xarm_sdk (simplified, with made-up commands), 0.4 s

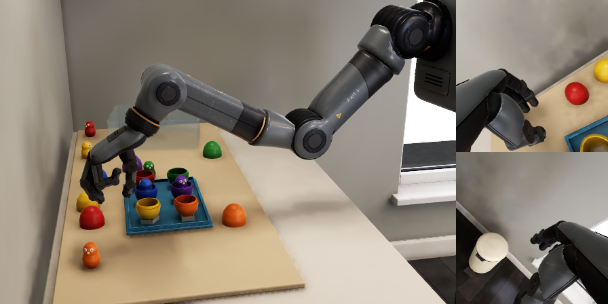R 428 -183 991, 0 0 -100, 100 0 0, 96, tips 17 -13 122, 29 106 123, 6 107 125, -18 107 121. L 68 846 933, -1 -1 -100, -9 -100 1, 33, tips 16 -22 123, 26 -72 125, 6 -72 125, -13 -40 67. Base. Camera -968 1015 1386, 88 -34 -34, -36 -93 -1
right.set_servo_cartesian([428.1, -183.0, 990.7, -180.0, -0.1, 90.0])
right.set_gripper_position(850)
right.move_thumb(16.9, -12.7, 121.9)
right.move_index(29.1, 106.0, 123.5)
right.move_middle(5.6, 107.0, 124.6)
right.move_ring(-18.0, 106.8, 121.1)
left.set_servo_cartesian([67.9, 845.5, 933.2, 179.6, 0.4, -5.1])
left.set_gripper_position(296)
left.move_thumb(16.4, -21.9, 123.4)
left.move_index(25.8, -71.8, 124.6)
left.move_middle(5.6, -71.9, 124.6)
left.move_ring(-13.1, -39.9, 66.9)
base.move(0.0, 0.0, 0.0)

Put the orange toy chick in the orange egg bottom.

right.set_servo_cartesian([428.0, -182.8, 990.8, -180.0, 0.0, 90.0])
right.move_thumb(16.8, -12.7, 121.9)
right.move_index(29.1, 105.9, 123.5)
left.set_servo_cartesian([3.4, 894.0, 931.3, 180.0, 0.4, -4.6])
left.set_gripper_position(297)
left.move_thumb(16.6, -22.5, 123.5)
left.move_index(25.3, -71.9, 124.6)
left.move_ring(-13.3, -40.2, 66.5)
